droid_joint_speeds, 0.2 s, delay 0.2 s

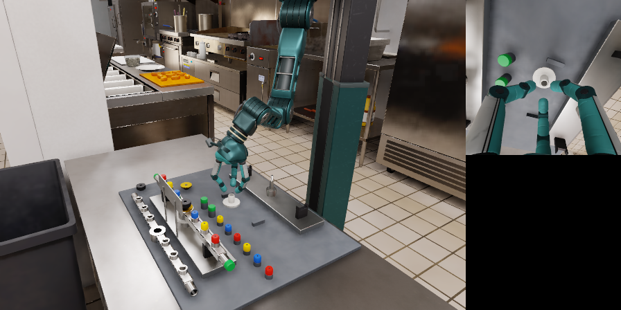R joints -62 18 95 -28 -83 -138, 334 366 76, 1 0 -100, -96 -28 0, 29, tips 0 -23 153, 20 11 152, -20 12 153. Torso joints 638. Base. Camera 396 1237 571, -7 -91 -41, -100 7 0

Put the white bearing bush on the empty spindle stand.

[0.01, -0.09, -0.30, -0.03, 0.34, 0.18, 0.80, 0.000, 0.000, 0.000, 0.000, 0.000, 0.000, 0.000, 0.000, 0.000, 0.000, 0.000, 0.000, 0.00]
